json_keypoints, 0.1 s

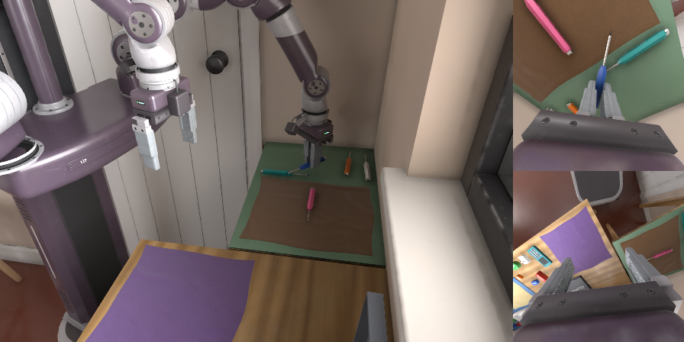R 353 -46 1021, 0 0 -100, 0 100 0, 94. L 470 348 808, 0 0 -100, -89 45 0, 14. Base. Camera 803 -486 1371, -44 71 -55, 86 50 -3
{"right": {"points": [353.0, -45.3, 1141.3, 352.7, -102.6, 1021.5, 352.7, 11.4, 1021.1]}, "left": {"points": [469.8, 348.0, 927.7, 454.7, 356.0, 807.7, 485.0, 340.6, 807.7]}, "base": [0.0, 0.0, 0.000]}

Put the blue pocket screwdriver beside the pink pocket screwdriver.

{"right": {"points": [353.0, -45.6, 1141.3, 352.8, -102.7, 1021.3, 352.8, 11.3, 1021.2]}, "left": {"points": [477.4, 299.7, 930.0, 463.3, 301.6, 809.9, 492.1, 297.5, 810.0]}, "base": [0.1, 0.0, 0.000]}
